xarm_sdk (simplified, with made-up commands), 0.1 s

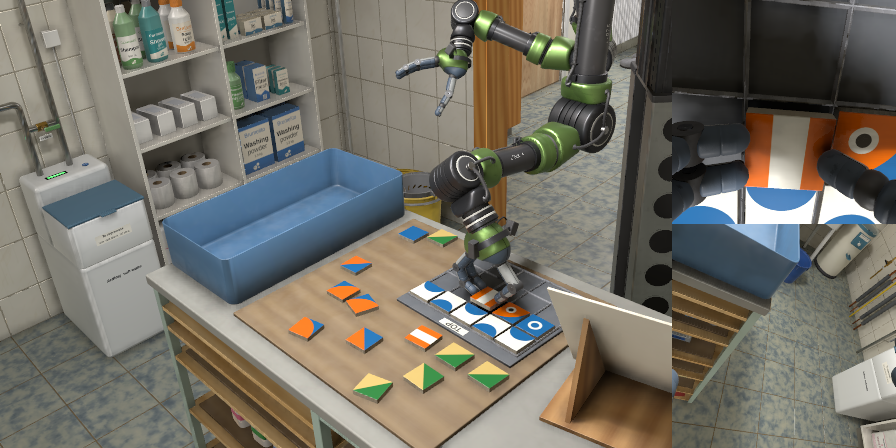R 446 -162 196, 73 46 -50, 68 -45 58, 126, tips 0 -75 146, 12 74 147, -12 74 147. L 285 532 32, -1 1 -100, -73 68 2, 36, tips 0 27 130, 12 -26 131, -12 -26 131. Base. Camera 306 1659 815, 19 -86 -48, -98 -16 -10
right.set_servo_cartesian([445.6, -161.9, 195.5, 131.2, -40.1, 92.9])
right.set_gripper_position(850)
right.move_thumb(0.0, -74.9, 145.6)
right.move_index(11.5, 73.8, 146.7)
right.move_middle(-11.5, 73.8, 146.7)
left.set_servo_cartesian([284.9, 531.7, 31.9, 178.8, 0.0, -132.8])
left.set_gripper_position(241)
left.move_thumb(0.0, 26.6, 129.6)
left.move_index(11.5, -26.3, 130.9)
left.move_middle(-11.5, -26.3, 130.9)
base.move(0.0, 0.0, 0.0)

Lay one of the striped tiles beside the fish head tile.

right.move_thumb(0.0, -74.8, 145.6)
right.move_index(11.5, 73.6, 146.8)
right.move_middle(-11.5, 73.6, 146.8)
left.set_servo_cartesian([284.3, 530.7, 23.2, 178.9, 0.0, -132.9])
left.set_gripper_position(140)
left.move_thumb(0.0, 18.6, 126.6)
left.move_index(11.5, -20.3, 129.0)
left.move_middle(-11.5, -20.3, 129.0)
